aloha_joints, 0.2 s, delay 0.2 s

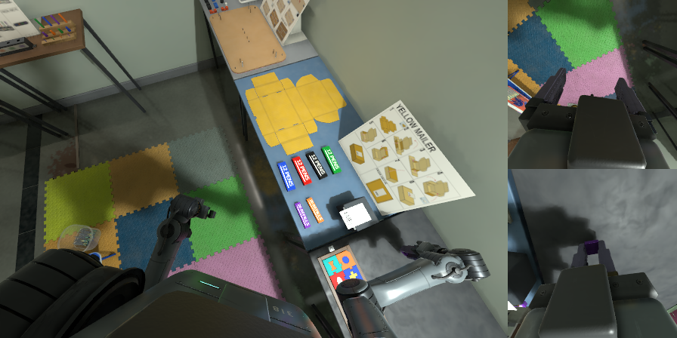R joints 7 11 54 83 11 -96 -32, 293 -638 47, 0 0 -100, -55 -84 0, 24. L joints -41 -3 3 132 -6 -90 1, 200 250 58, 0 0 -100, 0 -100 0, 94. Torso joints 490. Base. Camera 210 15 834, 30 9 -95, 29 -96 0
[-0.723, -0.048, 0.054, 2.297, -0.097, -1.573, 0.025, 1.00, 0.116, 0.188, 0.947, 1.455, 0.184, -1.677, -0.565, 0.25, 0.490, 0.000, 0.000, 0.000]

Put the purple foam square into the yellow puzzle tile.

[-0.723, -0.048, 0.054, 2.297, -0.097, -1.572, 0.024, 1.00, -0.014, 0.029, 1.120, 1.694, 0.188, -1.722, -0.631, 0.15, 0.490, 0.000, 0.000, 0.000]
